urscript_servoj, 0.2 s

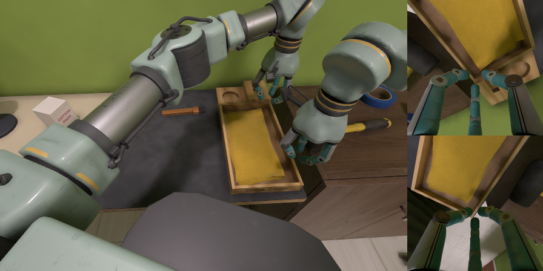R joints 108 30 -102 117 -107 96 -57, 420 -103 898, 0 1 -100, 37 -93 -1, 13, tips 0 -14 146, 13 7 146, -13 7 146. L joints 92 -3 -81 45 -138 122 113, 616 -13 893, 0 1 -100, -30 95 1, 27, tips 0 22 147, 18 -10 146, -18 -10 147. Torso joints 255. Base. Head 19 50. Camera 99 23 1286, 60 20 -77, 32 -95 0
servoj([1.8765, 0.5264, -1.7738, 2.0421, -1.8711, 1.6836, -0.9900]) # right
rq_move(232) # right
set_thumb([0.000, -0.014, 0.146]) # right
set_index([0.013, 0.007, 0.146]) # right
set_middle([-0.013, 0.007, 0.146]) # right
servoj([1.6037, -0.0481, -1.4054, 0.7880, -2.4010, 2.1206, 1.9806]) # left
rq_move(207) # left
set_thumb([0.000, 0.022, 0.147]) # left
set_index([0.018, -0.010, 0.146]) # left
set_middle([-0.018, -0.010, 0.147]) # left
set_torso([0.255])
set_base([0.000, 0.000, 0.0000])
set_head([0.3249, 0.8799])

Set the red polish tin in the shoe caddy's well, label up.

servoj([1.9449, 0.6136, -1.7622, 2.0950, -1.8278, 1.7287, -1.0470]) # right
set_thumb([0.000, -0.015, 0.146]) # right
servoj([1.6165, 0.0704, -1.4563, 0.9657, -2.3247, 2.0939, 1.6271]) # left
rq_move(125) # left
set_thumb([0.000, 0.047, 0.147]) # left
set_index([0.040, -0.023, 0.146]) # left
set_middle([-0.040, -0.023, 0.147]) # left
set_base([0.000, 0.000, -0.0001])
